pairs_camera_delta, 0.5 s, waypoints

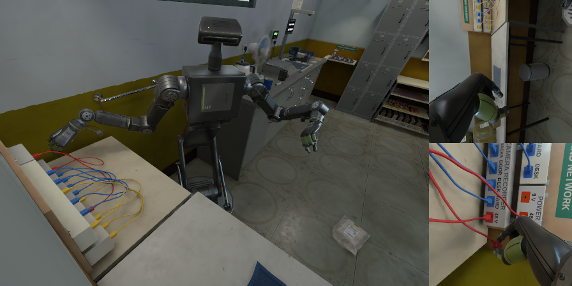R -773 33 943, -79 50 34, 2 59 -81, 2, tips 14 33 124, 16 57 125, 6 45 63, -10 43 56, -22 42 51. L 484 33 965, 22 97 -6, 91 -18 37, 12, tips 16 -28 125, 15 -66 126, 6 -44 74, -10 -41 66, -21 -39 59. Base. Camera 763, 9 -80 -59

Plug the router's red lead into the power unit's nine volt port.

R: position x=+36 y=-60 z=-53 rotation rx=+2.2 ry=-12.4 rz=-10.3 grip=-2 thumb thumb_x=+5 thumb_y=+33 thumb_z=-15 index index_x=+6 index_y=-32 index_z=-18 middle middle_x=+0 middle_y=+0 middle_z=+0 ring ring_x=+0 ring_y=+0 ring_z=+0 little little_x=+0 little_y=+0 little_z=+0 | L: position x=+0 y=+0 z=+0 rotation rx=+0.1 ry=+0.0 rz=+0.1 grip=-1 thumb thumb_x=+0 thumb_y=+0 thumb_z=+0 index index_x=+0 index_y=+0 index_z=+0 middle middle_x=+0 middle_y=+0 middle_z=+0 ring ring_x=+0 ring_y=+0 ring_z=+0 little little_x=-1 little_y=+0 little_z=-1 | base forward=+0 left=+0 turn_left=+0.0
